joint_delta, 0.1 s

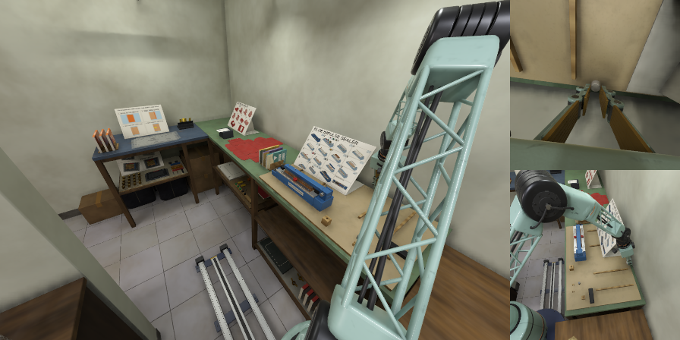R joints 68 41 98 -19 24 39, 332 -860 41, 0 -34 -94, 100 -1 0, 24. Torso joints 46. Base. Camera 56 162 648, 72 -45 -53, -53 -85 0

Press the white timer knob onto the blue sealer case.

R500491497508511491476 B500500500
